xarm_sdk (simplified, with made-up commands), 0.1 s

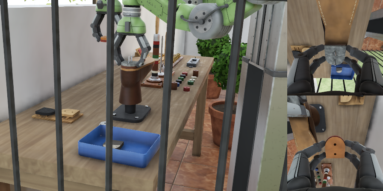R 433 -201 1047, 0 0 -100, 95 -32 0, 46, tips 18 -31 146, 18 31 146, -18 32 146, -18 -32 146. L 351 -55 989, 0 0 -100, -95 33 0, 53, tips 19 34 146, 18 -35 146, -18 -33 147, -18 34 147. Base. Camera 375 1065 1195, -6 -96 -28, -100 5 4
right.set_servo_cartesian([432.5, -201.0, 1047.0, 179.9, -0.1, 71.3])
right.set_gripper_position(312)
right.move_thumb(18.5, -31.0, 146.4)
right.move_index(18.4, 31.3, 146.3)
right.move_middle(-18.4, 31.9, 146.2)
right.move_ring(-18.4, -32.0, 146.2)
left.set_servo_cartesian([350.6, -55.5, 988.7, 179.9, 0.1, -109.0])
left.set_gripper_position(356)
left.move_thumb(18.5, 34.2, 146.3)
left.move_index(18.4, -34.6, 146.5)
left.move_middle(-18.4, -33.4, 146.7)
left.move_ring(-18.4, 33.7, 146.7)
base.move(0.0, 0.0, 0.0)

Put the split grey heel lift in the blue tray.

right.set_servo_cartesian([432.6, -201.1, 1047.2, 179.9, -0.1, 71.3])
right.set_gripper_position(212)
right.move_thumb(18.4, -21.8, 144.6)
right.move_index(18.4, 18.3, 143.7)
right.move_middle(-18.4, 18.2, 143.6)
right.move_ring(-18.4, -18.8, 143.4)
left.set_servo_cartesian([350.6, -55.5, 988.6, 179.9, 0.1, -109.0])
left.set_gripper_position(244)
left.move_thumb(18.5, 22.8, 144.3)
left.move_index(18.4, -19.4, 143.4)
left.move_middle(-18.4, -18.2, 143.6)
left.move_ring(-18.4, 19.5, 143.6)
